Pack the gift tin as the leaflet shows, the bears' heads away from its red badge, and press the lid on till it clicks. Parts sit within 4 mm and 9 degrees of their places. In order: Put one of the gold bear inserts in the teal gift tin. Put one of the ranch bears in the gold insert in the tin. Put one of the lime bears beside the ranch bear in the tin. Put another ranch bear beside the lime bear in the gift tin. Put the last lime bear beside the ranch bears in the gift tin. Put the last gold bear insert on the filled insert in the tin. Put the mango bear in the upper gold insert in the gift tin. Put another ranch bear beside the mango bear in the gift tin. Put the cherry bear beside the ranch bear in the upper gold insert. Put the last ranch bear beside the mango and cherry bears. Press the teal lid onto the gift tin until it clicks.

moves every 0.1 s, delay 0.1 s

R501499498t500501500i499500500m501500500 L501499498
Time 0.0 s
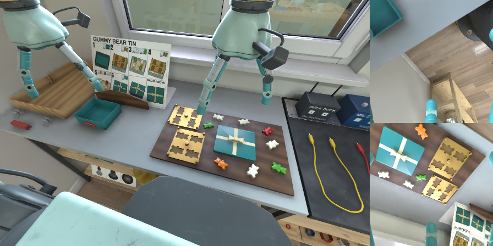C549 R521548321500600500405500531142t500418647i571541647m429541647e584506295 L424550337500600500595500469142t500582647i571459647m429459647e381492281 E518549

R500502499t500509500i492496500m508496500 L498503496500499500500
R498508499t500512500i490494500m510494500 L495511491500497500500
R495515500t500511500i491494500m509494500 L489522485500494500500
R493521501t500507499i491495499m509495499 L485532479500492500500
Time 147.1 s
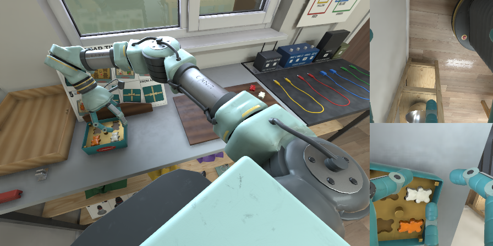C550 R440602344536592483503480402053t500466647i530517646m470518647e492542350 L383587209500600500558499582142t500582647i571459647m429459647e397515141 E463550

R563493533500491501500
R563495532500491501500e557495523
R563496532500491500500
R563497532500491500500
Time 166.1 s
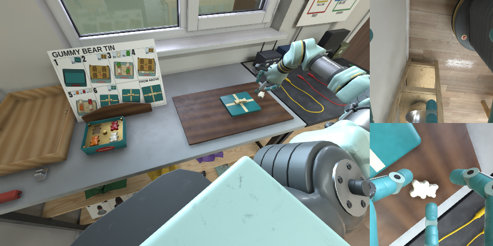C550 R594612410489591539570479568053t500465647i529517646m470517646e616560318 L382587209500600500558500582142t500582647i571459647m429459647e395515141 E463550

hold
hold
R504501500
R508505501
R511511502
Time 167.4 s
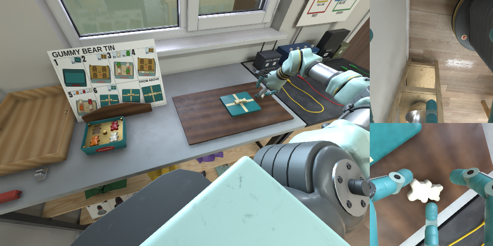C550 R598621411489591539570479568053t500466647i529517646m470517646e615560319 L382587209500600500558500582142t500582647i571459647m429459647e395515141 E463550

Rt500504499i496497499m505497499
Rt500504499i495497499m505497499
R500500499t500504499i495497499m505497499
hold
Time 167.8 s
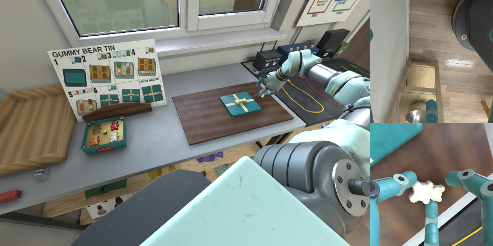C550 R598621411489591539570480568041t500471646i524514646m475515646e615560319 L382587209500600500558500582142t500582647i571459647m429459647e396515142 E463550

Rm504496499
hold
hold
Rm503495499
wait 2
R500497499
R500495499
R500491499
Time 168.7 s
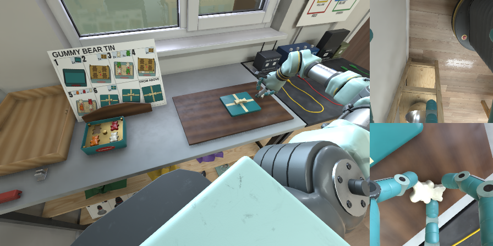C550 R598621411489591539570480568037t500472646i520512645m476515647e615560319 L382587209500600500558500582142t500582647i571459647m429459647e395515142 E463550

R500487499
R500483499
R499478499
R496472496500499500500
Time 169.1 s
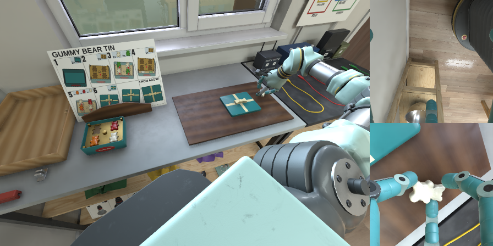C550 R598617411489591539570479568037t500472646i520512645m476515647e615559318 L382587209500600500558500582142t500582647i571459647m429459647e395515141 E463550

R491466492500497500500m503494498e502499497
R478463483500495500500e504500494
R464464474499494500500e505501491
R453472466499493499500e505501491
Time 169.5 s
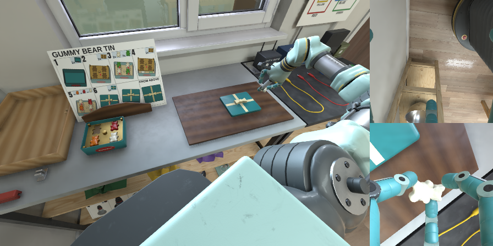C550 R593606408487591539567479571038t500471646i520512645m475514646e617559316 L382587209500600500558500582142t500582647i571459647m429459647e395515141 E463550

R447480462499493499500e504503492
R444488460499493499500e503502494
R442492460499493500500e500502499
R441494462499492500500e498499504
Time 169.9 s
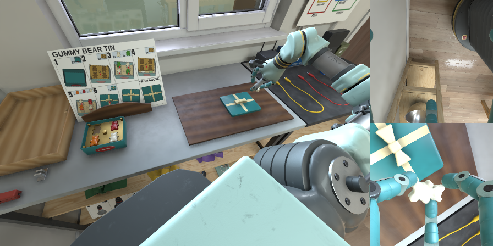C550 R576600395485592537561479576038t500471646i520512645m475514646e618560314 L382587209500600500558500582142t500582647i571459647m429459647e396515142 E463550

R440495463499492501500e496497508
R439496465499492500500e493492515
R438496467499493500500e488489522
R437498469499493500500
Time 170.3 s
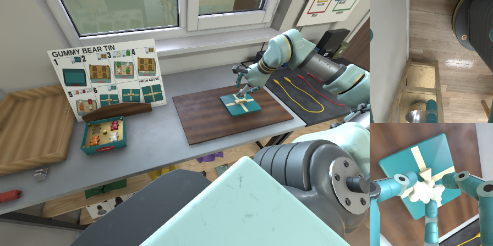C550 R555599383483592535554480582038t500471646i520512645m475514646e616558318 L382586209500600500558500582142t500582647i571459647m429459647e395515142 E463550

R436497472499493501500
R436498474499492501500
R435499475499492501500
R434499476500492501500
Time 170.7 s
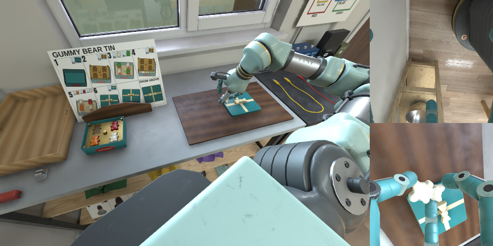C550 R533599374480592532547480586038t500471646i520512645m475514646e608550330 L382587209500600500558500582142t500582647i571459647m429459647e396515142 E463550

R434499476500493501500
R434499477500493501500
R434499477499492500500e441471543
R434499477500492500500e437473540
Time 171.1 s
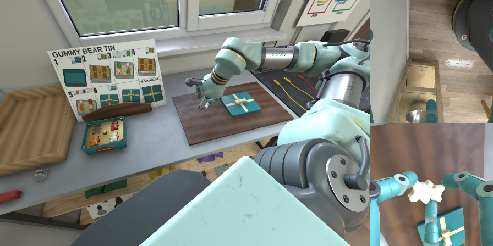C550 R510599366477592531540480590038t500471646i520512645m475514646e591540345 L382587209500600500558500582142t500582647i571459647m429459647e396515141 E463550

R434498477500492501500e433476535
R435499476500493501500e431479530
R435499477500493501500e427483525
R434499478500493501500e427488521
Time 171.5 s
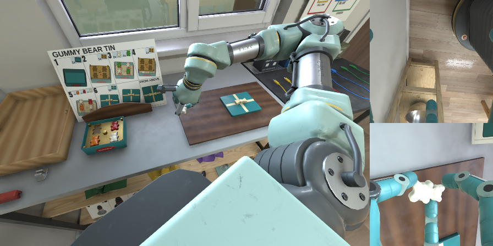C550 R488599358474592528532480593038t500471646i520512645m475514646e568532356 L382587209500600500558500582142t500582647i571459647m429459647e396515141 E463550

R433500480500492501500
R433502481500492501500
R433503484500492501500
R433505486500493501500
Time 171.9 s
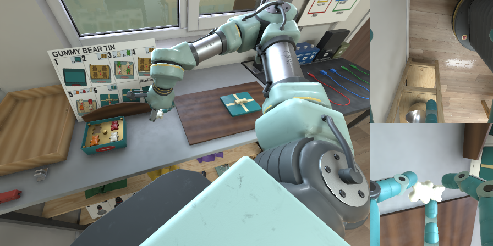C550 R468599353472592526525480595038t500471646i520512645m475514646e549530360 L382587209500600500558500582142t500582647i571459647m429459647e396515141 E463550

R433506489500493501500
R433508491501493501500
R433509493501492502500
R433510495501492502500
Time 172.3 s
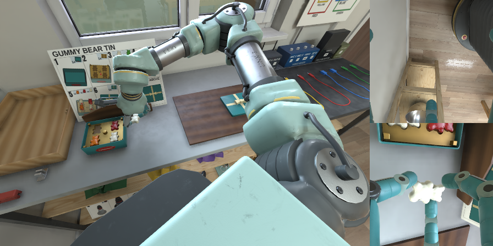C550 R442602348470592524516480597038t500471646i520512645m475514646e521532359 L382587209500600500558500582142t500582647i571459647m429459647e397515141 E463550

R433510497501492502500
R434511497501493501500
R437510497500493501500
R447509498500494501500
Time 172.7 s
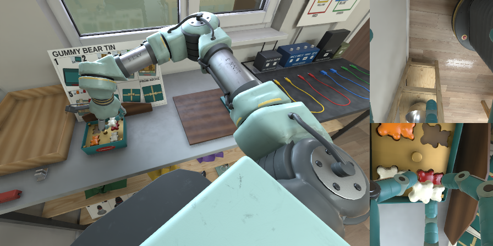C550 R418606347467592521507480598038t500471646i520512645m475514646e501537354 L382587209500600500558500582142t500582647i571459647m429459647e397515141 E463550

R459506499501495502500
R476503500
hold
R498499500
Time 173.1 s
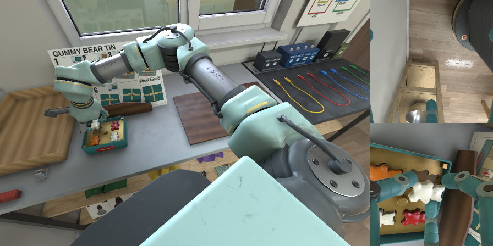C550 R405608346465591520502479598038t500471646i520512645m475514646e493540350 L383587209500600500558500582142t500582647i571459647m429459647e397515141 E463550

hold
hold
hold
hold
hold
